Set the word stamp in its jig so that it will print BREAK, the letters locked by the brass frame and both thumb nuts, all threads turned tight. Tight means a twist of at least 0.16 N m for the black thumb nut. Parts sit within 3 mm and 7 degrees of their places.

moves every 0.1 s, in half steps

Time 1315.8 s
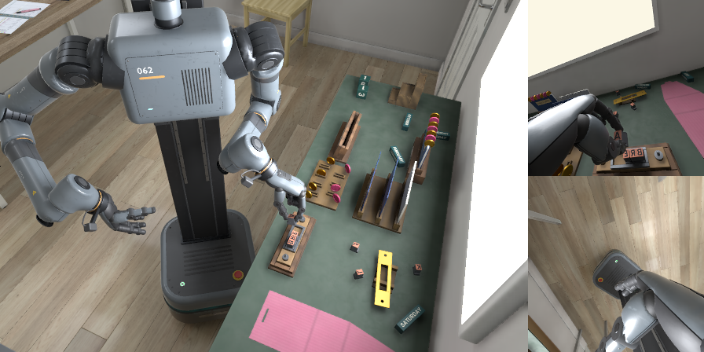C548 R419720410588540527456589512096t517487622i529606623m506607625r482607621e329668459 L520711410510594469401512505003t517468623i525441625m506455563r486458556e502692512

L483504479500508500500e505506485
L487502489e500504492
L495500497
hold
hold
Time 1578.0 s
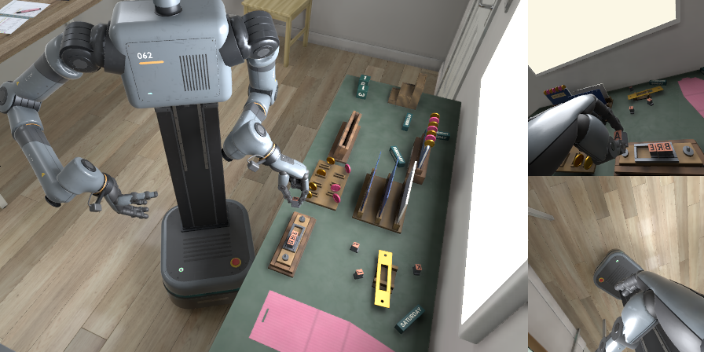C548 R417723426588540525456589513096t517487622i529606623m506607625r482607621e327670476 L524711426513594469401513498003t517468623i525441625m506455563r486458556e500693526

L500502525500498498500
L499502515
hold
hold
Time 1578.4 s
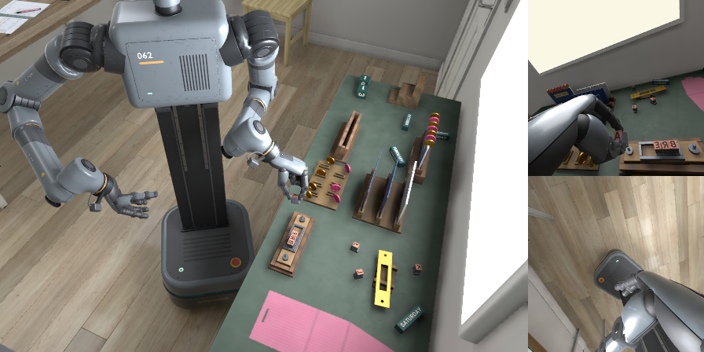C548 R417723426588540525456589513096t517487622i529606623m506607625r482607621e327670476 L524711429514594469401514498003t517468623i525441625m506455563r486458556e500691529

hold
hold
B505500500
B517500500
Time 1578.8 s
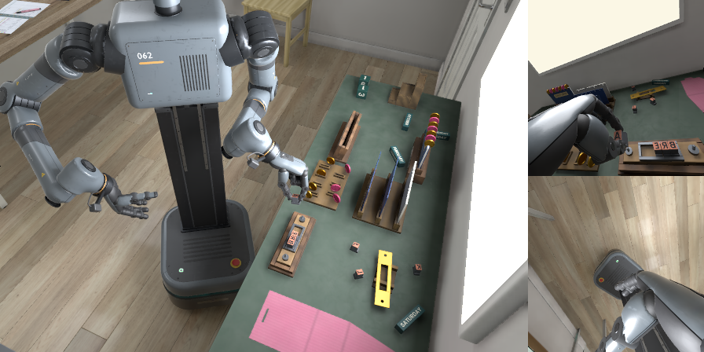C548 R417723425588540525456589512096t517487622i529606623m506607625r482607621e327670475 L524711428514594469401514497003t517468623i525441625m506455563r486458556e500691529

B531500500
B539500500
B536500500
B523500500
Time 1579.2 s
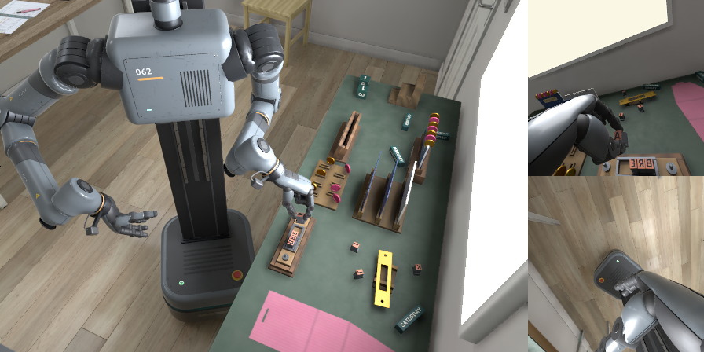C548 R420724407588540525456589513096t517487622i529606623m506607625r482607621e329670461 L527712410513594470401513498003t517468623i525441625m506455563r486458556e502691514

L498496511
hold
hold
hold
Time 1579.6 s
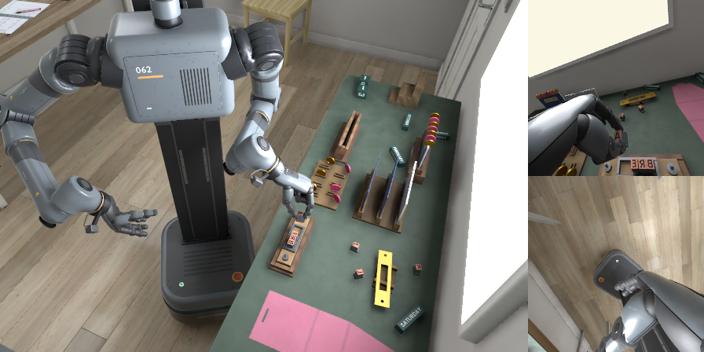C548 R420723410588540525456589512096t517487622i529606623m506607625r482607621e330670459 L526711413514594469401513497003t517468623i525441625m506455563r486458556e502691512

hold
hold
hold
hold
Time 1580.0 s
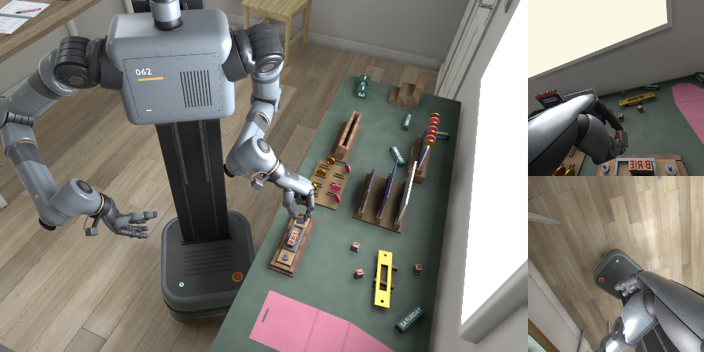C548 R420723409588540525456589513096t517487622i529606623m506607625r482607621e330670459 L526711411514594469401513498003t517468623i525441625m506455563r486458556e502691512

L502498491
L505498476500500502500
L508500472e509514467
L506502474e518512471
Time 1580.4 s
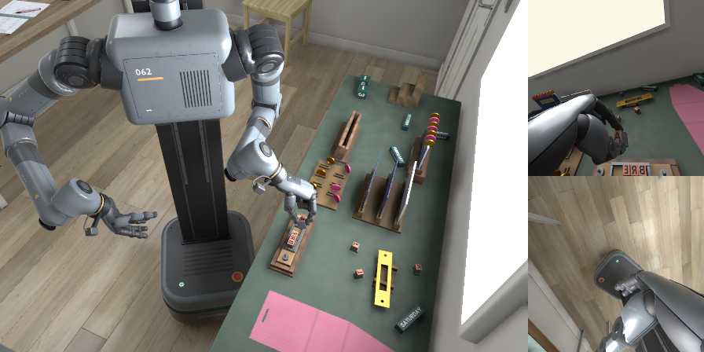C548 R420723408588540525456589513096t517487622i529606623m506607625r482607621e330670459 L528711407513594470401513497003t517468623i525441625m506455563r486458556e503693508

L505500487498498498500e514506482
hold
L500500500500500500500
hold
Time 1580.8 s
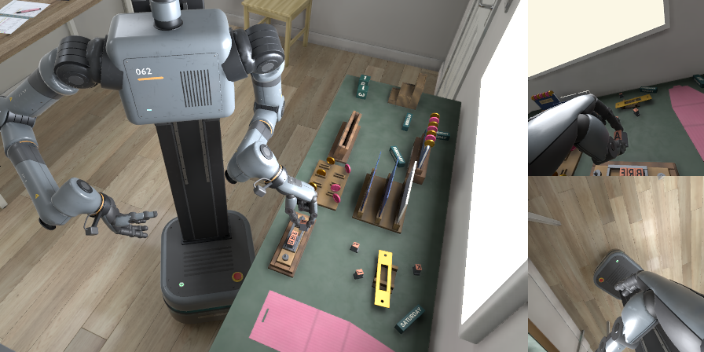C548 R420723409588540525456589513096t517487622i529606623m506607625r482607621e330670459 L528711406514594469401513497003t517468623i525441625m506455563r486458556e505694506

B499500500
B490500500
B476500500
B464500500
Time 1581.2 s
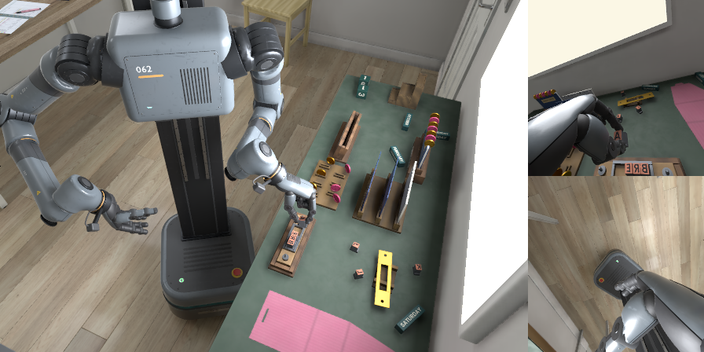C548 R419724414588540525456589513096t517487622i529606623m506607625r482607621e329670464 L527712411513594470401513497003t517468623i525441625m506455563r486458556e504694510

L497494513 B461500500
B469500500
B485500500
hold
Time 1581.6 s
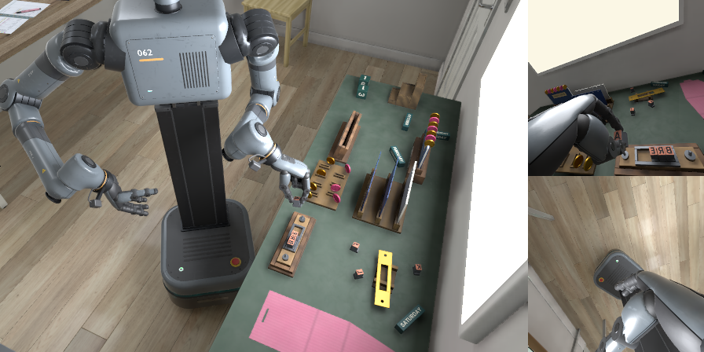C548 R417723428588540524456589512096t517487622i529606623m506607625r482607621e327670477 L525711425514594468401513497003t517468623i525441625m506455563r486458556e502694523

hold
hold
hold
hold
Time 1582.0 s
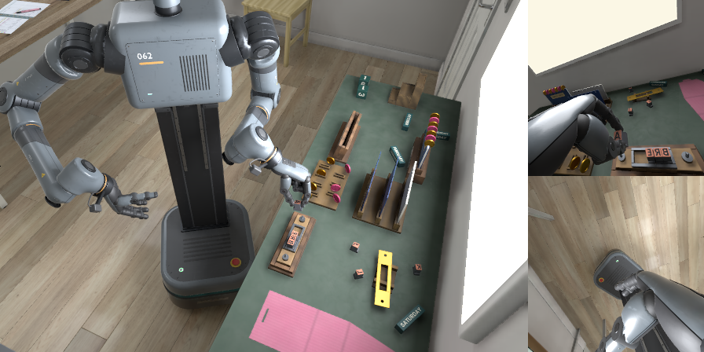C548 R417723426588540525456589513096t517487622i529606623m506607625r482607621e327670476 L525711423514594469401513497003t517468623i525441625m506455563r486458556e502694523

hold
hold
L499500506502500502500
L499496521
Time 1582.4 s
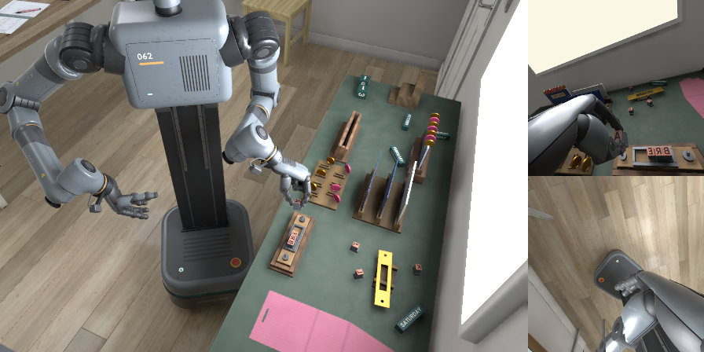C548 R417723425588540525456589513096t517487622i529606623m506607625r482607621e327670476 L525711424513595470401512497003t517468623i525441625m506455563r486458556e502694523

L496498528
L497502523500500498500
L499504513
hold
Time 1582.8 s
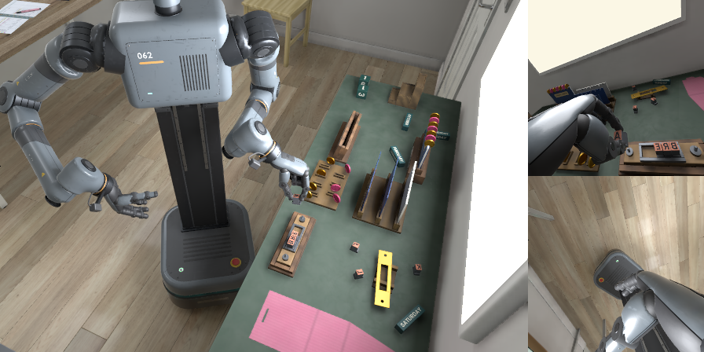C548 R417723426588540525456589513096t517487622i529606623m506607625r482607621e327670476 L524712428513594470401513497003t517468623i525441625m506455563r486458556e501691528

hold
hold
B501500500
B510500500
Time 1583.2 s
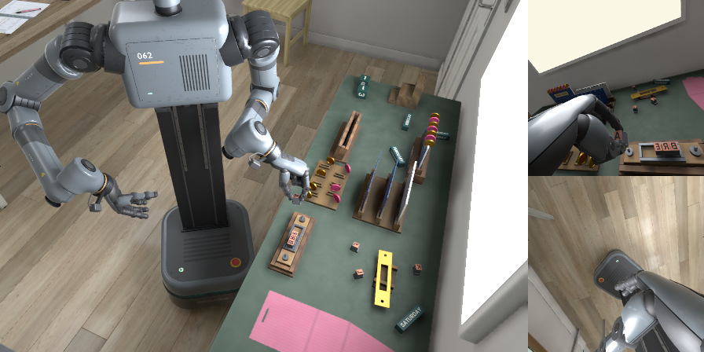C548 R417723426588540525456589513096t517487622i529606623m506607625r482607621e327670476 L524712428514594470401513497003t517468623i525441625m506455563r486458556e501691528

B524500500
B536500500
B539500500
B531500500
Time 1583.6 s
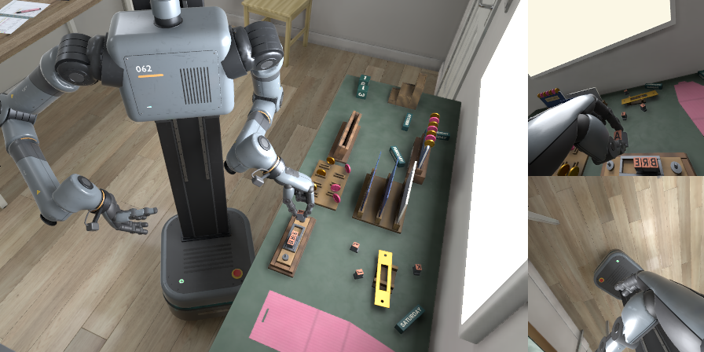C548 R420724409588540525456589513096t517487622i529606623m506607625r482607621e329670463 L527712412513595470401513497003t517468623i525441625m506455563r486458556e504691515

B515500500
hold
hold
hold
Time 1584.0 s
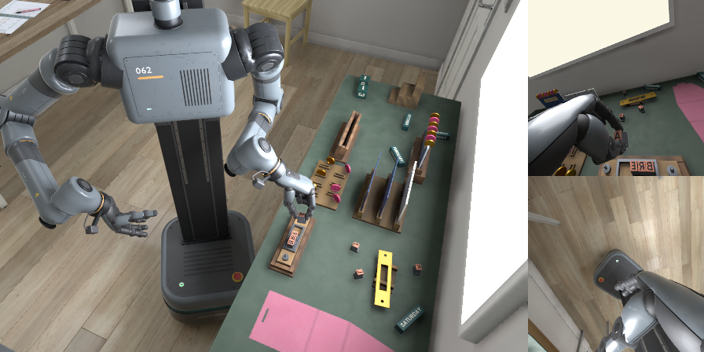C548 R420723410588540525456589512096t517487622i529606623m506607625r482607621e330670459 L527711412514594469401513497003t517468623i525441625m506455563r486458556e504692511

L501502494
hold
hold
hold
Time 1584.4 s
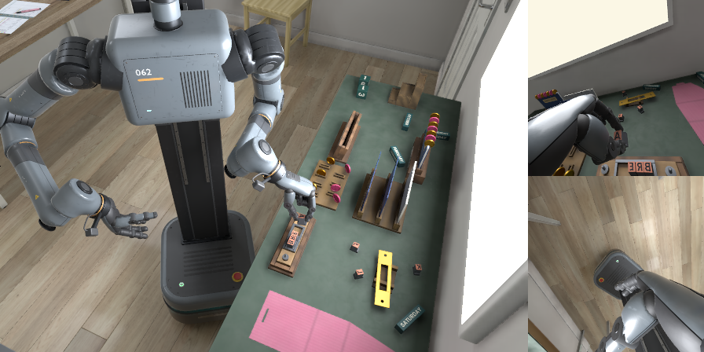C548 R420723408588540525456589513096t517487622i529606623m506607625r482607621e330670459 L527712411514594470401513497003t517468623i525441625m506455563r486458556e504691511

L487496497500504500500
L476496485500510502500
L471500480500512500500
L471502482498510500500
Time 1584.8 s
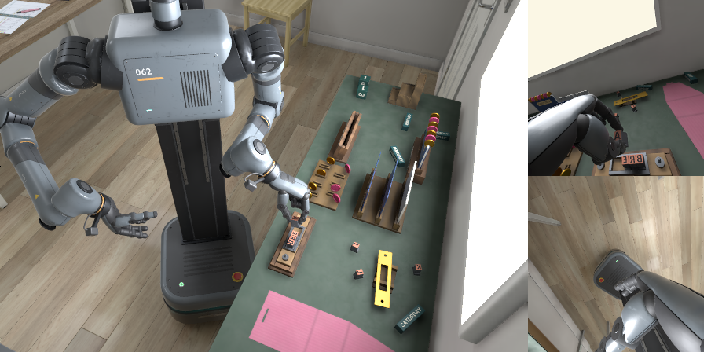C548 R420723408588540525456589513096t517487622i529606623m506607625r482607621e330670459 L522711408511594469401513504003t517468623i525441625m506455563r486458556e504692510

L482502492498506500500
hold
hold
hold
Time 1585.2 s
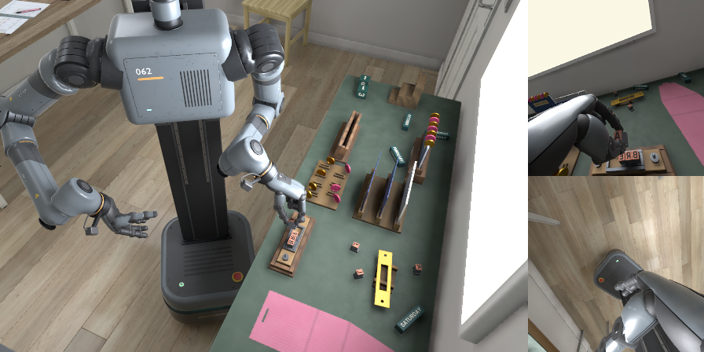C548 R420723409588540525456589513096t517487622i529606623m506607625r482607621e330670459 L520712407511594468401513505003t517468623i525441625m506455563r486458556e504692509

B500500501
B500500511
B500500529
R502500500 B500500546
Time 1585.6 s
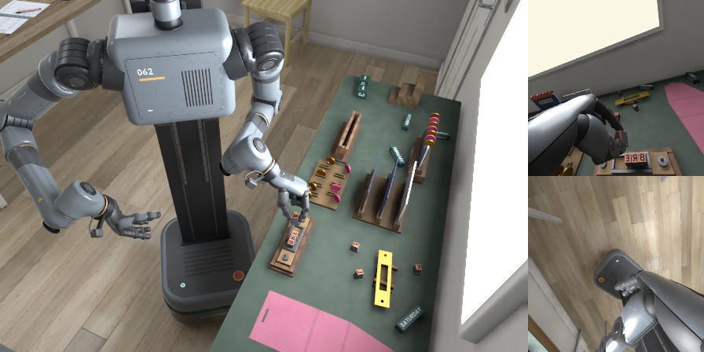C548 R424723408587540529456589510096t517487622i529606623m506607625r482607621e331670455 L524711412512594469401513500003t517468623i525441625m506455563r486458556e503692512

L504500501 B500500553
B500500547
L500500500 B500500532
hold
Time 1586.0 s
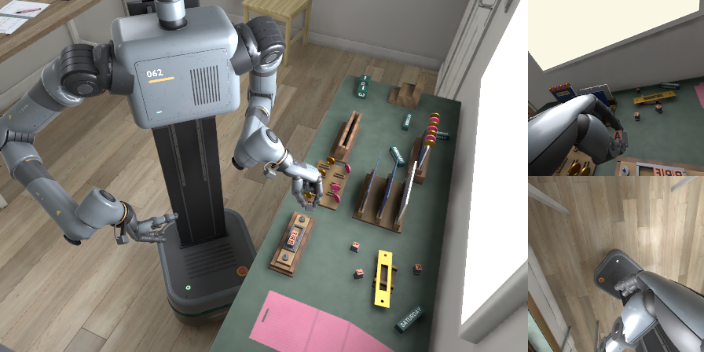C548 R434723406582540540455589505096t517487622i529606623m506607625r482607621e336670440 L533712423516594471402513487003t517468623i525441625m506455563r486458556e499692520

hold
L498500498
hold
R500500500
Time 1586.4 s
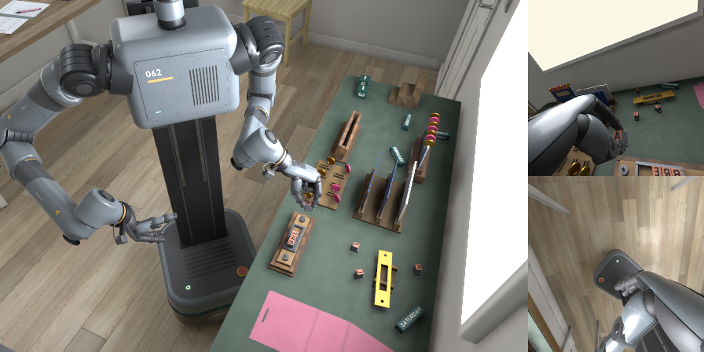C548 R434723406583540540455589505096t517487622i529606623m506607625r482607621e336670440 L532712422516594470402513488003t517468623i525441625m506455563r486458556e499692520

hold
hold
L504498509502498500500
L508496519502496500500
L510500524500494500500
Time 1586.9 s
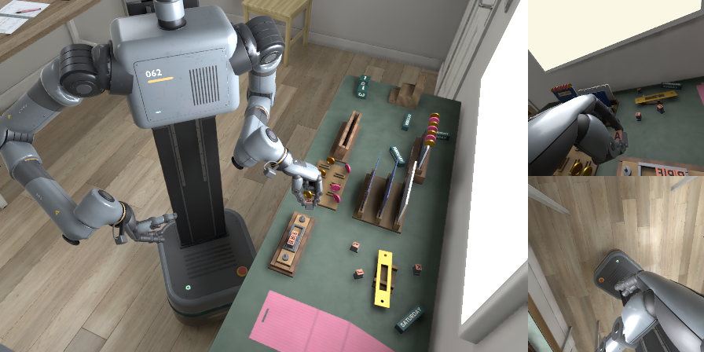C548 R433723406583540540455589505096t517487622i529606623m506607625r482607621e336670440 L533711424516594471402513487003t517468623i525441625m506455563r486458556e498692521

L510504524500494500500
L506502515500496498500
hold
hold
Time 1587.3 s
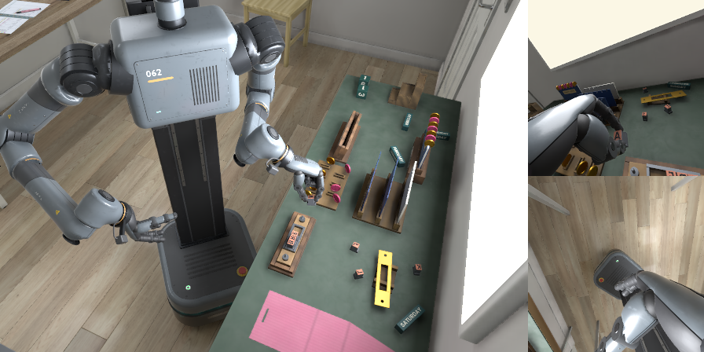C548 R433723406583540540455589505096t517487622i529606623m506607625r482607621e336670440 L535712428518594472402514484003t517468623i525441625m506455563r486458556e498690524

hold
B500500495
B500500480
B500500462
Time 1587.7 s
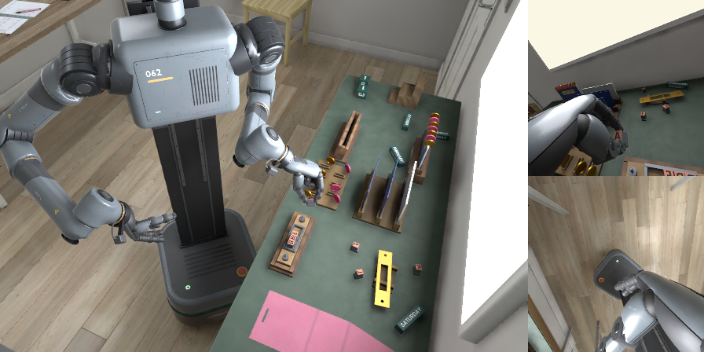C548 R432723406583540538455589506096t517487622i529606623m506607625r482607621e335670442 L534712426517594471402514486003t517468623i525441625m506455563r486458556e499690523

R498500500 L498498498 B500500449
B500500449
B500500460
B500500479
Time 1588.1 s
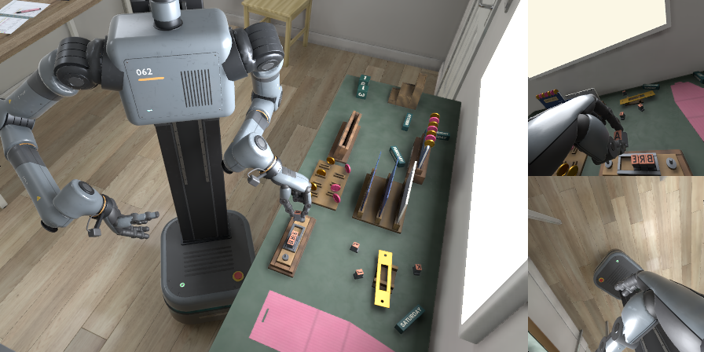C548 R420723408588540525456589513096t517487622i529606623m506607625r482607621e330670458 L524711413513594469401514500003t517468623i525441625m506455563r486458556e504690514

hold
L504502501
R502500500
hold
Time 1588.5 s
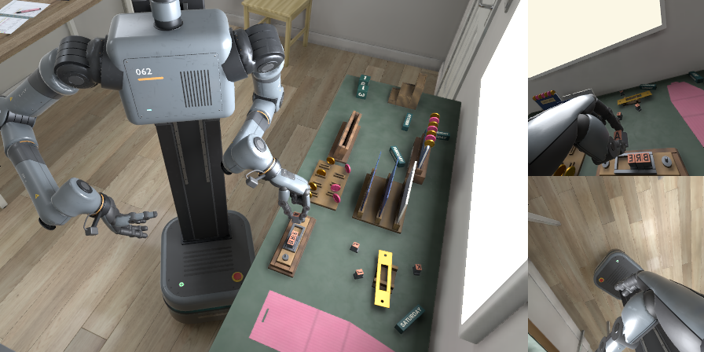C548 R420723409588540525456589513096t517487622i529606623m506607625r482607621e330670459 L524712412513594469401514501003t517468623i525441625m506455563r486458556e504690514

L498498500
hold
hold
L502500498
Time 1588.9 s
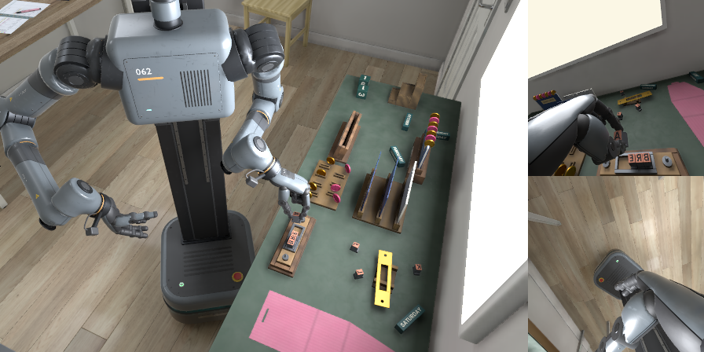C548 R420723409588540525456589513096t517487622i529606623m506607625r482607621e330670459 L524712412513594469401514501003t517468623i525441625m506455563r486458556e504690514

L506498488500498502500
L511496477
L514500470500498502500
L512504473500498500500
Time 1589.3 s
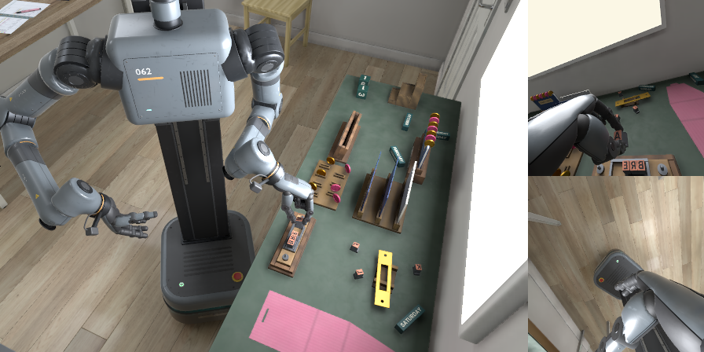C548 R420723409588540525456589513096t517487622i529606623m506607625r482607621e330670459 L526711407512594469401513499003t517468623i525441625m506455563r486458556e503693508

L509502484
hold
hold
hold
